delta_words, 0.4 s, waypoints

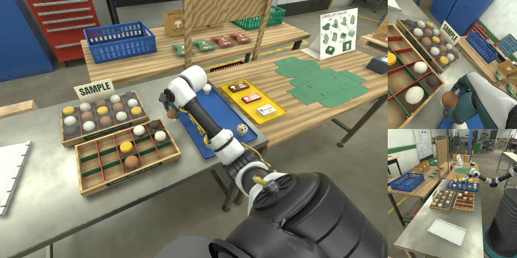R -81 515 569, 0 100 1, -68 0 73, 25, tips 15 18 124, 15 73 126, 6 44 67, -10 41 59, -22 40 54. Base. Head -43 46. Camera 1471, 1 73 68, 100 -1 0

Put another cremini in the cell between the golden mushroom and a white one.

R left 108 down 1 near 100 ccw 19 close 15t501506499i501494499m500500500r500500500l500500500 B500500500 E501500
